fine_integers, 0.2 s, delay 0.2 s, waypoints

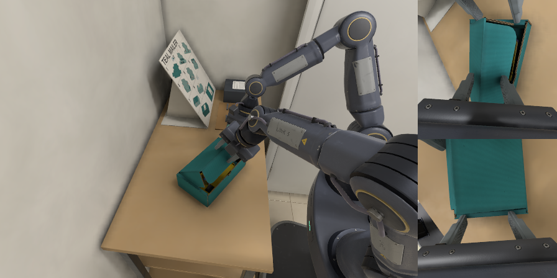R 484 -119 81, 13 36 -92, 94 -34 0, 75. L 496 -3 143, 48 -17 -86, -81 30 -51, 48. Base. Camera 387 474 680, 23 -68 -70, -95 -33 0
48440,-11944,8107,-23608,-16497,-4734,7479,49616,-293,14285,-15798,22738,-6194,4809,0,0,0

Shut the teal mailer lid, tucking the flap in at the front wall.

48302,-12008,7175,-23561,-16630,-4586,7484,49825,-351,13289,-15480,22273,-6916,4209,3,0,-1
